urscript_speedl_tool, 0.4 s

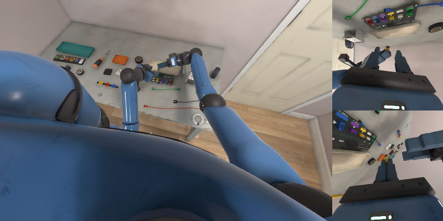R -38 577 554, -88 46 12, -41 -60 -68, 6. L -75 564 501, 41 61 68, -77 -16 62, 44. Camera 721, 0 92 39, 100 0 0

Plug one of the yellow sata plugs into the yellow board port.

speedl(in_tool([0.024, -0.021, 0.054, 0.25, 0.32, -0.71]), a=5) # right
rq_move(255) # right
speedl(in_tool([0.042, 0.122, 0.005, 0.08, 0.06, 0.59]), a=5) # left
rq_move(127) # left
